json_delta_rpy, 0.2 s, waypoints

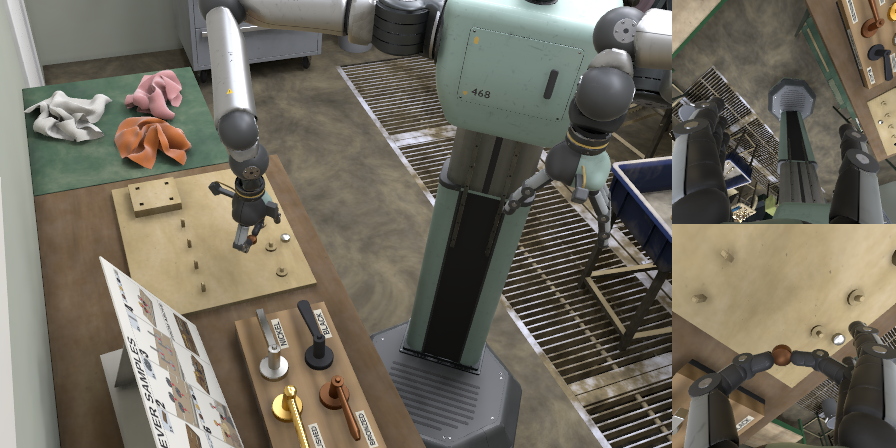R 305 -452 94, -9 -3 -100, -99 6 9, 16, tips 0 -20 129, 23 79 145, 0 14 131, -23 78 145. L 395 116 428, 0 0 -100, 0 -100 0, 126, tips 0 76 145, 23 -74 147, 0 -74 147, -23 -74 147. Base. Camera 1307 -10 1160, -71 -18 -68, -31 95 6

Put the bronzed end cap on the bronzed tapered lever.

{"right": {"position": {"x": 70.5, "y": 72.1, "z": 17.0}, "rotation": {"roll": 1.0, "pitch": -1.3, "yaw": 0.1}, "grip": 0.02, "thumb": {"thumb_x": 0.0, "thumb_y": 12.4, "thumb_z": -6.4}, "index": {"index_x": 0.0, "index_y": 0.1, "index_z": -0.1}, "middle": {"middle_x": 0.0, "middle_y": -18.2, "middle_z": -11.4}, "ring": {"ring_x": 0.0, "ring_y": 0.4, "ring_z": -0.2}}, "left": {"position": {"x": -0.5, "y": 0.6, "z": 0.2}, "rotation": {"roll": -0.1, "pitch": -0.1, "yaw": 0.0}}, "base": {"forward": 0.4, "left": 0.4, "turn_left": 0.0}}
